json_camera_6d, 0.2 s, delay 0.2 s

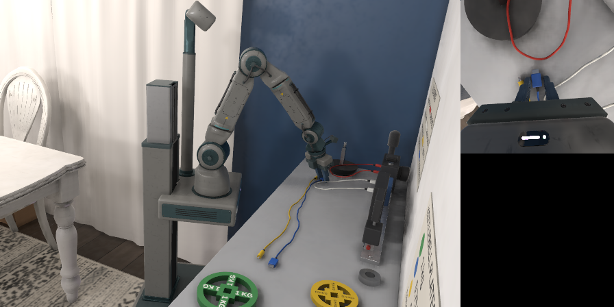R 384 100 1558, 31 80 51, 51 32 -80, 27. Base. Camera 599, 6 -94 -33
{"arm": {"position": [0.384, 0.100, 1.558], "rotation": [0.806, -0.504, 0.312, 0.507, 0.315, -0.802], "gripper": 0.027}, "base": [0.000, 0.000, 0.000]}

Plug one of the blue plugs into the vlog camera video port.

{"arm": {"position": [0.384, 0.102, 1.559], "rotation": [0.810, -0.496, 0.313, 0.507, 0.323, -0.799], "gripper": 0.002}, "base": [0.000, 0.000, 0.000]}
